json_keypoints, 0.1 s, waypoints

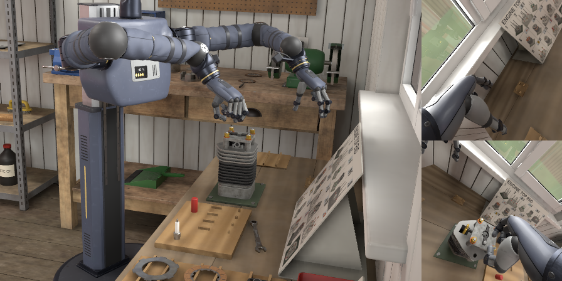R 480 1 209, 0 0 -100, 95 31 0, 10, tips 17 29 106, 18 65 108, 6 43 74, -10 40 66, -21 39 60. L 555 331 208, -1 0 -100, -100 4 1, 94, tips 15 8 124, 24 -101 125, 6 -101 125, -10 -41 66, -21 -39 60. Base. Camera 1395 -1182 608, -61 74 -29, 76 65 4
{"right": {"points": [479.2, 0.7, 328.8, 465.4, -3.7, 208.8, 494.0, 5.6, 208.9], "thumb": [17.3, 29.1, 106.5], "index": [17.6, 65.0, 107.7], "middle": [5.9, 43.3, 73.9], "ring": [-9.9, 40.0, 65.8], "little": [-21.2, 38.6, 59.8]}, "left": {"points": [555.7, 331.9, 328.3, 498.0, 333.8, 208.7, 611.7, 329.2, 208.0], "thumb": [15.2, 7.6, 124.4], "index": [24.2, -101.1, 125.2], "middle": [6.4, -101.5, 125.3], "ring": [-10.2, -40.6, 66.4], "little": [-21.3, -39.4, 59.6]}, "base": [0.0, 0.0, 0.000]}

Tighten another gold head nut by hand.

{"right": {"points": [476.3, 7.9, 328.8, 463.8, -0.3, 208.8, 488.3, 17.0, 208.8], "thumb": [17.3, 29.4, 105.9], "index": [17.3, 65.7, 108.5], "middle": [5.7, 43.7, 74.0], "ring": [-9.9, 40.0, 65.7], "little": [-20.9, 38.6, 59.8]}, "left": {"points": [554.8, 331.7, 327.3, 497.5, 333.0, 207.6, 610.8, 329.9, 207.0], "thumb": [15.3, 7.1, 124.4], "index": [24.1, -100.8, 125.2], "middle": [6.4, -100.8, 125.3], "little": [-20.8, -39.1, 59.3]}}
